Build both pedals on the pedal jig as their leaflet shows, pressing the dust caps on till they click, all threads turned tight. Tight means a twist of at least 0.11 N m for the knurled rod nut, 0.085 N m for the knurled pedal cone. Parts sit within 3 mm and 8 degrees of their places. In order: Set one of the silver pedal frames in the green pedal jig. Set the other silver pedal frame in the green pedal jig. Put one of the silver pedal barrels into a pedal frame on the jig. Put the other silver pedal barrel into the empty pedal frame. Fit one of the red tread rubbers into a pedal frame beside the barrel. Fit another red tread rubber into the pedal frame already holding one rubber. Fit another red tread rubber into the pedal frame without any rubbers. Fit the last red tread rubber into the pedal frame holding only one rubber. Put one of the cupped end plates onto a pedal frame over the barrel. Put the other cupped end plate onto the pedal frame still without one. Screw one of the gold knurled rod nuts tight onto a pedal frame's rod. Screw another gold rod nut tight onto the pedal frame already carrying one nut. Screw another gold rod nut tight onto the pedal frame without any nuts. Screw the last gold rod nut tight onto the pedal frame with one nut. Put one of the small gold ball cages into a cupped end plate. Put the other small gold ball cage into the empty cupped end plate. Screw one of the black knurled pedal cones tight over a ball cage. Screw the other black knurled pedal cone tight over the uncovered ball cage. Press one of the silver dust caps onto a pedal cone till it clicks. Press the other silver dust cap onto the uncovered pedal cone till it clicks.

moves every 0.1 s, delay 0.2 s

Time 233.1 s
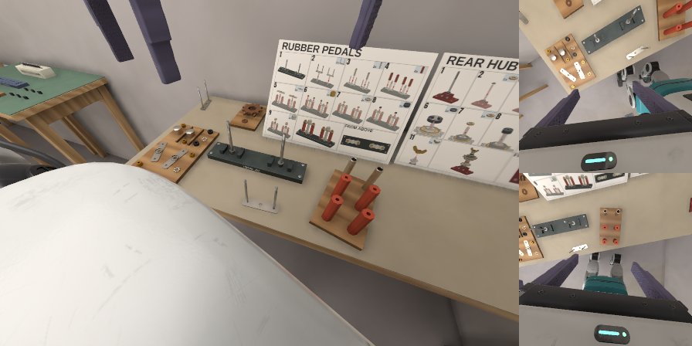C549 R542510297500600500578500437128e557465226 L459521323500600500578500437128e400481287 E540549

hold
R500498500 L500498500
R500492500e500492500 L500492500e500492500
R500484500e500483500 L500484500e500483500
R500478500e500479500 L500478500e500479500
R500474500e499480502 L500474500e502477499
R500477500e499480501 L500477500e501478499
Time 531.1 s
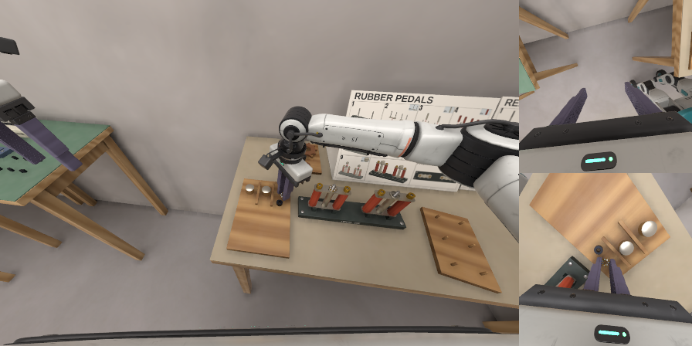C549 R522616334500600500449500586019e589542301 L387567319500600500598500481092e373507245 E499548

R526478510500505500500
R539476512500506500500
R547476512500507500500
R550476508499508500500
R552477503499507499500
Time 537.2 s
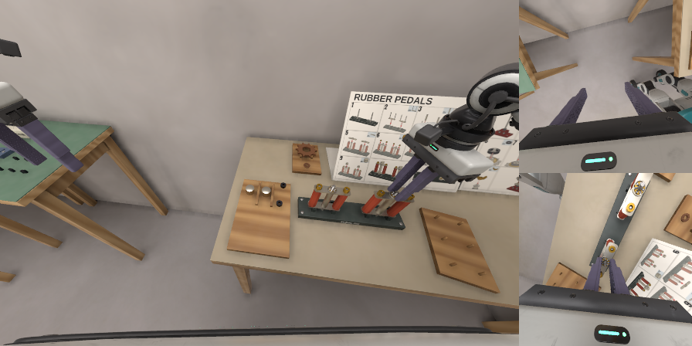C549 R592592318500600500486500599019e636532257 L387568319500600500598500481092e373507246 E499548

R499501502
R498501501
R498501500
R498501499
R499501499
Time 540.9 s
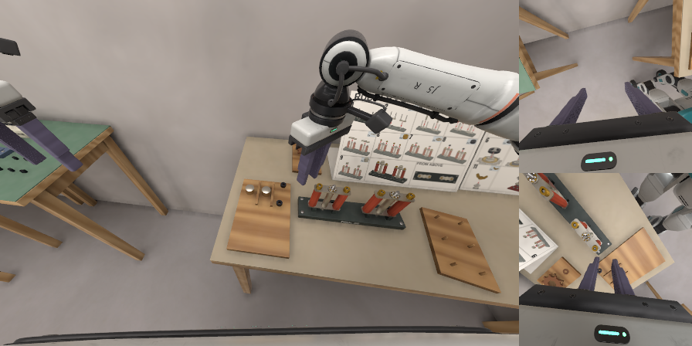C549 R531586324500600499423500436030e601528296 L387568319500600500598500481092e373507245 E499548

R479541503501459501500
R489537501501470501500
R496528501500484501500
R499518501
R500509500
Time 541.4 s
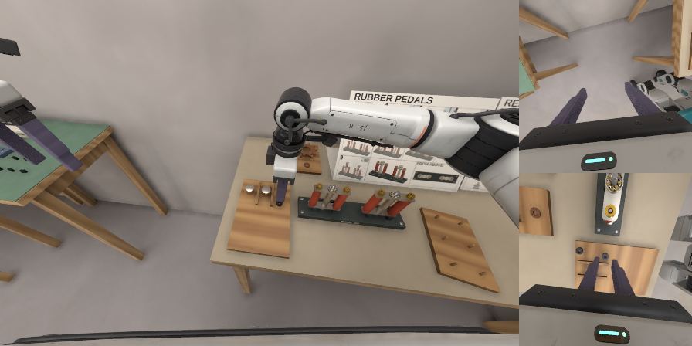C549 R518606325501600500486500401030e589538301 L387568319500600500598500481092e373507245 E499548

hold
hold
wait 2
R501504500
R501508500
R501514500
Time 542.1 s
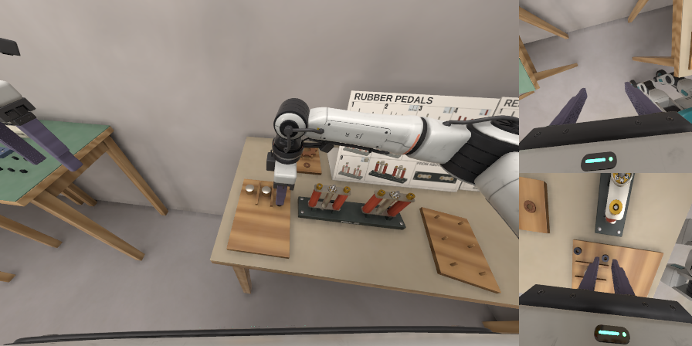C549 R518610326500600500487500401030e589541301 L387568319500600500598500481092e373507245 E499548

R500517500
R500513500
R500508500
R500504500
hold
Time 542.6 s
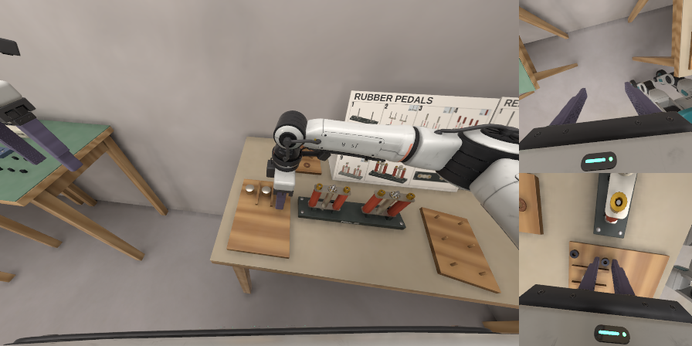C549 R518616326500600500487500401030e589544301 L387568319500600500598500481092e373507245 E499548

R500500500
hold
R500500500500499500470
hold
hold
hold
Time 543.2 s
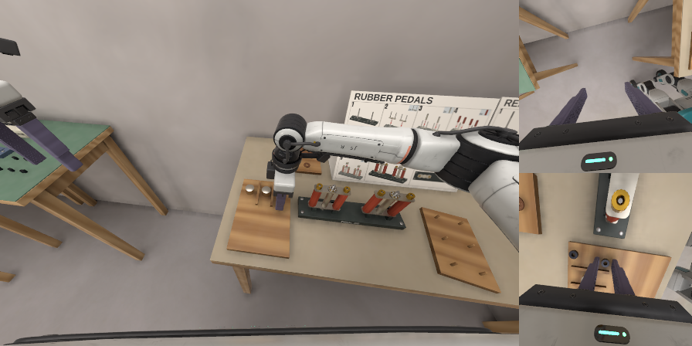C549 R518618326500600500488500401030e589545301 L387568319500600500598500481092e373507245 E499548

hold
hold
R500498500
R500490500
R501480500500496500500
R504470500500481500500
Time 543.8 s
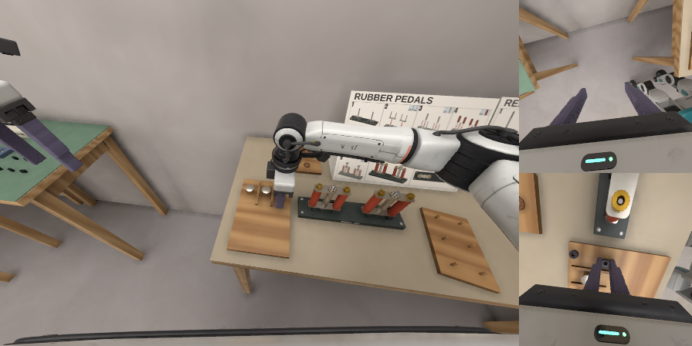C549 R518616326500600500488500401018e589544301 L387568319500600500598500481092e373507245 E499548

R508462499500466500500
R514459498500456500500
R519460498499451499500
R524464497499450499500
R526467497499449500500
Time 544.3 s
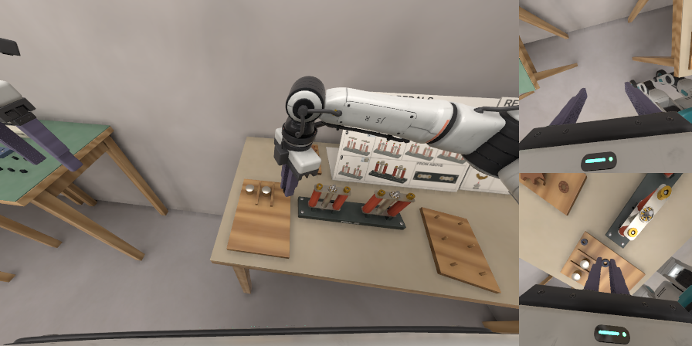C549 R523598325500600501543501410018e593536300 L387568319500600500598500481092e373507245 E499548

R529470497500449500500
R532473496500449499500
R534479496500449499500e523490484
R533485497499449499500
R530495497499450499500
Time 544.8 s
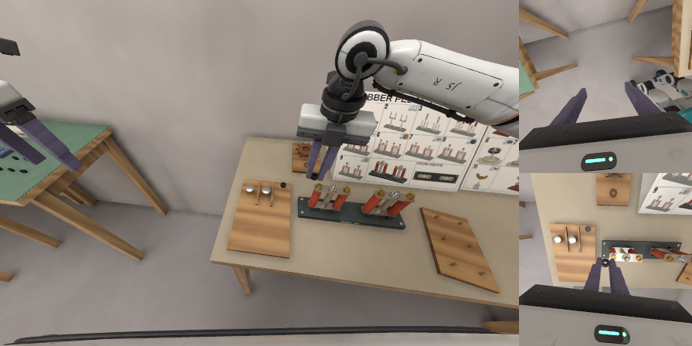C549 R539580324500600501599501486018e605529294 L387568319500600500598500481092e373507245 E499548

R524505497500454500500
R514513499500468500500
R506517500500484499500
R502512500500494499500
R500506500
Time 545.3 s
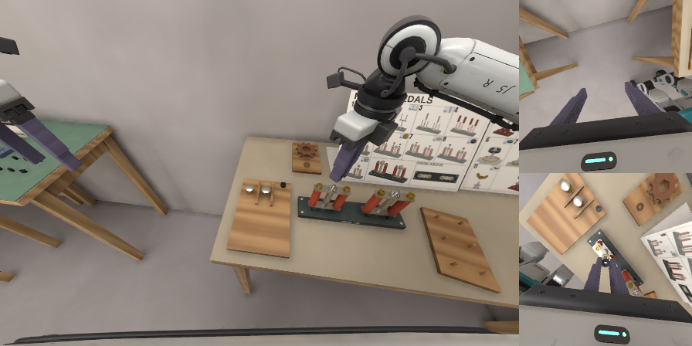C549 R552581323500600500581500559018e615530286 L387567319500600500598500481092e373507245 E499548

R500502500
R500501500
hold
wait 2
R500502500500494500500
R500504500500488500500
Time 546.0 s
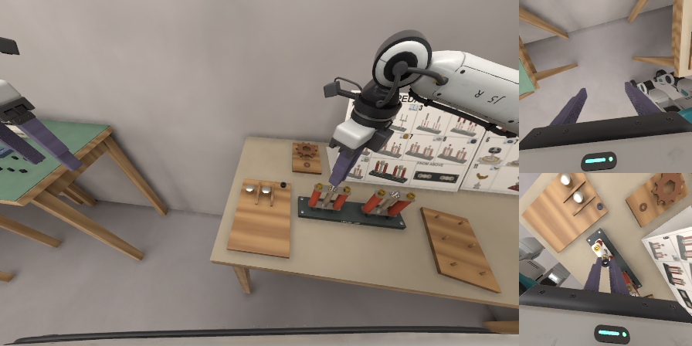C549 R552584322500600500579500561018e616531286 L387567319500600500598500481092e373507245 E499548

R499506499500486500500
R499507499501487500500
R500506499500492500500
R501505500
R500505500500500500500
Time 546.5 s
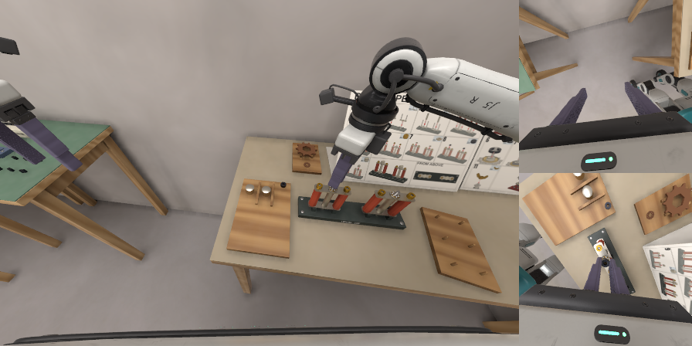C549 R552587322500600501566500575018e616533285 L387567319500600500598500481092e373507245 E499548

R500506500
hold
hold
hold
R500503500500517500500
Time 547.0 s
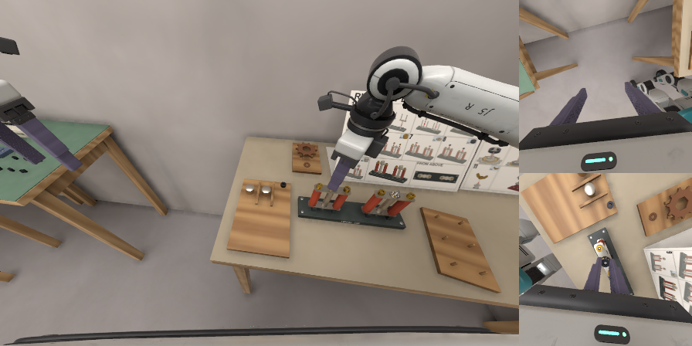C549 R552589322500600500564500577018e616533285 L387567319500600500598500481092e373507246 E499548

R500503500500535500500
R500503500500547500500e501498500
R500503500500554500500
R500503500500557500500
R500503500500558500500
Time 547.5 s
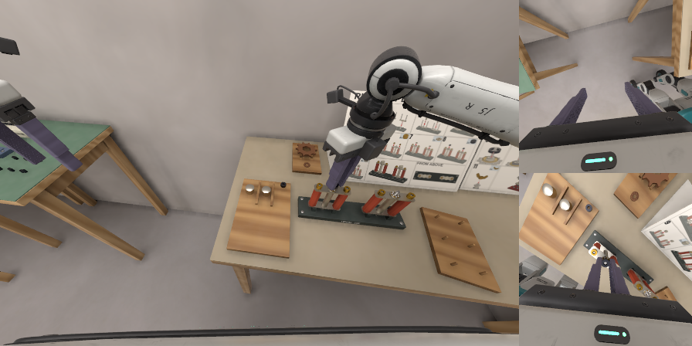C549 R552589322500600501595499531018e616533285 L387567319500600500598500481092e373507246 E499548

R500503500500558500500
R500503500500557501500e501499500
R500503500500557501500
R500503500500558500500
R500503500500558500500
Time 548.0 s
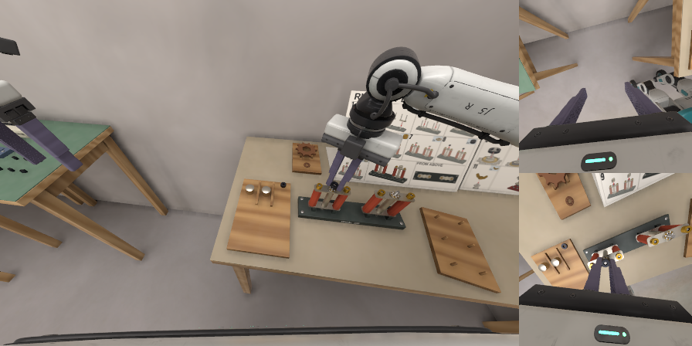C549 R552589322500600500563500422018e616533285 L387568319500600500598500481092e373507246 E499548

R500503500500558500500e501497499 Le500501500
R500503500500558500500
R500503500500557500500
R500503500500557500500
R500503501500558500500
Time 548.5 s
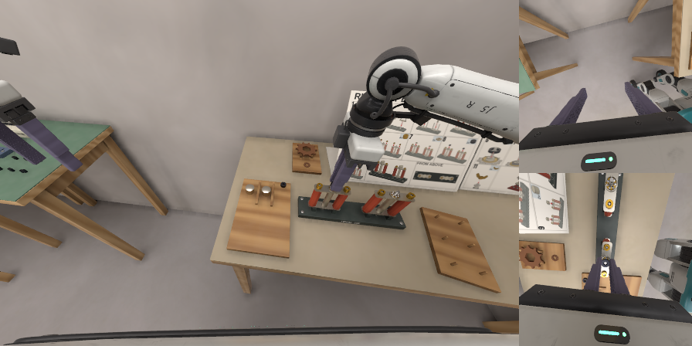C549 R552589322500600500460500408018e616532285 L387568319500600500598500481092e373507246 E499548

R500503501500558500500
R500503501501558500500
R500503501501558500500e502497498
R500503501500558500500
R500503501500558500500
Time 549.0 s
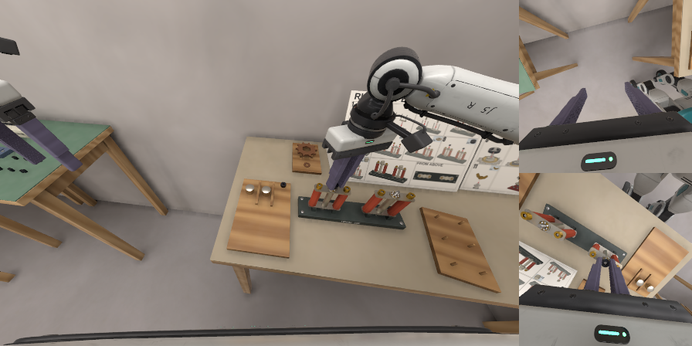C549 R552589322500600500400500494018e617531285 L387568319500600500598500481092e373507246 E499548

R500503501500557500500
R500503501500557500500
R500503501500558500500
R500503501500558500500e501497499
R500503501500557500500
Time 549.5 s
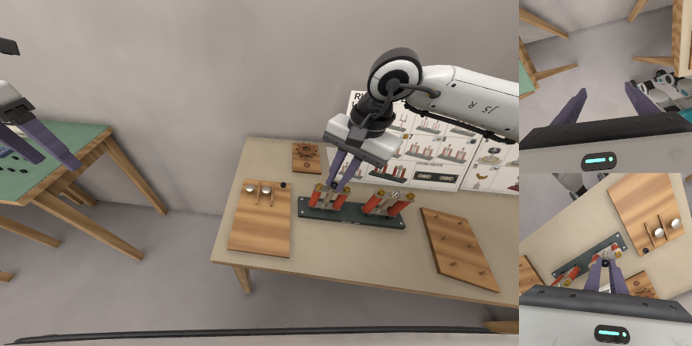C549 R552589322500600500440500580018e617531285 L387568319500600500598500481092e373507246 E499548

R500503500500550500500
R500503500500541500500
R500503500500524500500
R500503500500508500500
hold
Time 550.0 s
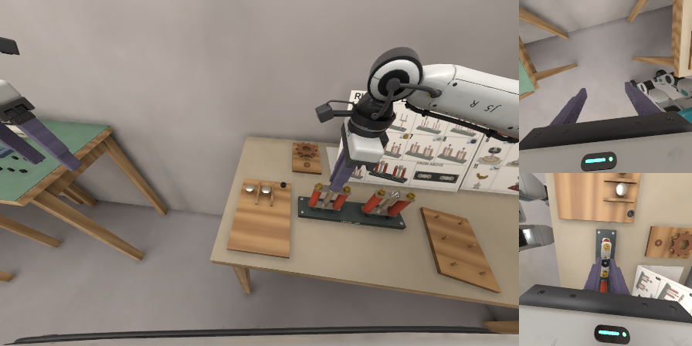C549 R552589322500600500526500597018e617530285 L387567319500600500598500481092e373507246 E499548

hold
R500501500500501500510
R500500500500501500509
R500500500500500500500
R500500500500497500500
R500499500500484500500
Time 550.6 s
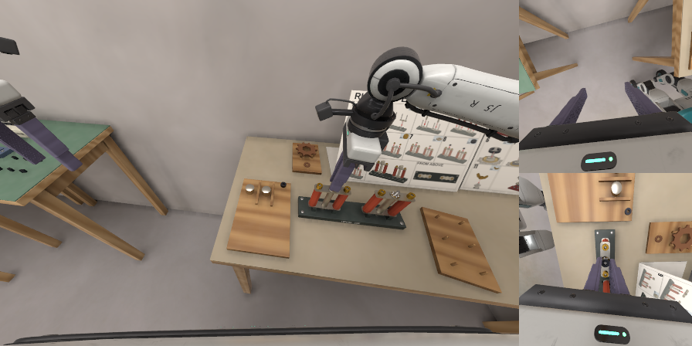C549 R552589322500600500529500596025e617530285 L387567319500600500598500481092e373507245 E499548

R500499500500469500500
R500500500500457500500
R500500500500450500500e500500500
R500500500500447500500
R500500500500446500500
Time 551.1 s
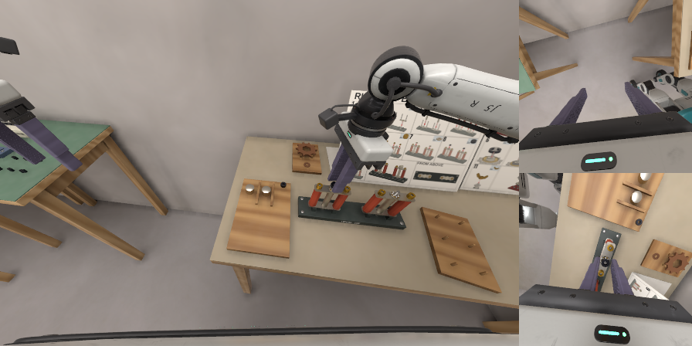C549 R552589322500600500486500599027e617531285 L387567319500600500598500481092e373507245 E499548

R500500500500446500500
R500500500500446500500
R500500500500447500500e500499500
R500500500500447500500
R500500500500446500500
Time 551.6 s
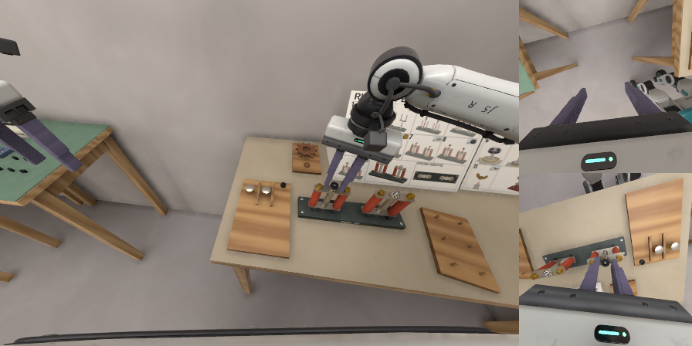C549 R552589322500600500408500539027e617532285 L387568319500600500598500481092e373507245 E499548

R500500500500446500500
R500500500500447500500
R500500500500447500500
R500500500500446500500e500498500 Le501500500
R500500500500446500500
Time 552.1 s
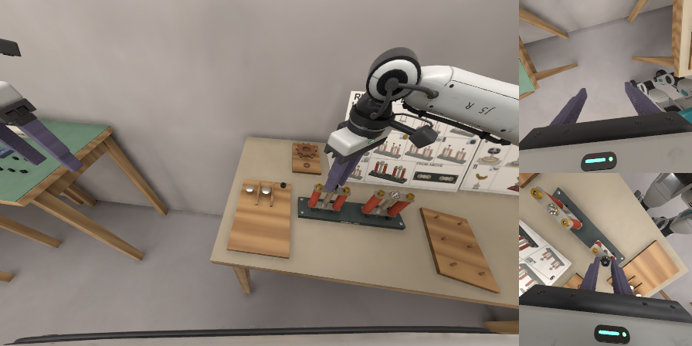C549 R552589322500600500419500441027e616533285 L387568319500600500598500481092e373507245 E499548

R501500500500447500500
R500500500500447500500
R500500500500446500500
R500500500500446500500
R500500500500447500500e499498500
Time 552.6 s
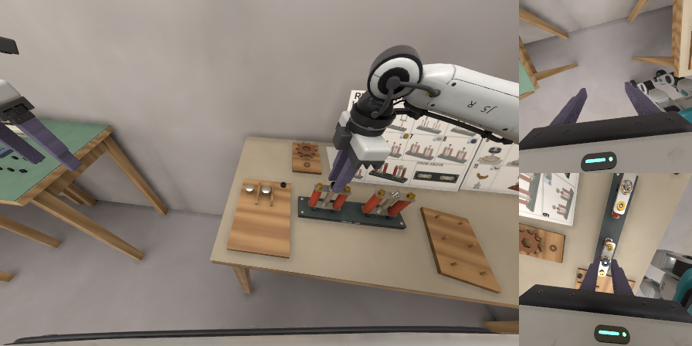C549 R552588322500600500509500400027e616532285 L387567319500600500598500481092e373507245 E499548

R500500500500447500500
R500500501500446500500
R500501500500446499500
R500500500500447499500
R500500500500447500500
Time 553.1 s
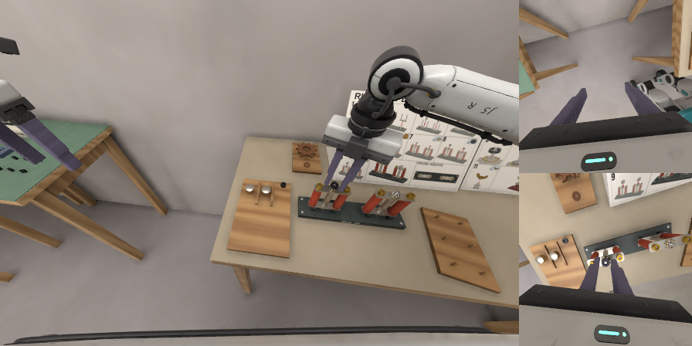C549 R552589322500600500590500457027e616533285 L387567319500600500598500481092e373507245 E499548

R500500500500446500500
R500500500500447500500e501498500
R500500500500454500500
R500500500500463499500
R500500500500478499500
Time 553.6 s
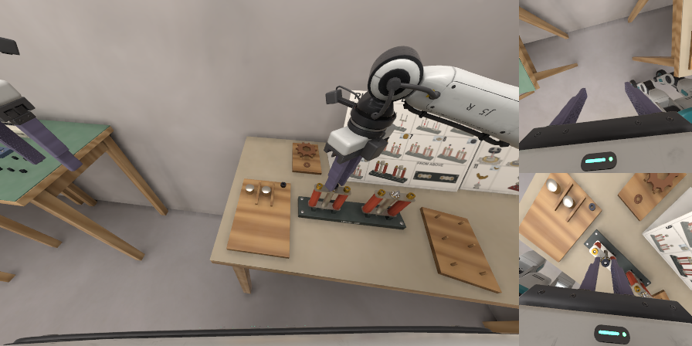C549 R552589322500600501583500556027e616533285 L387567319500600500598500481092e373507245 E499548

hold
R500500500500499500500
hold
hold
R500500500500500500473
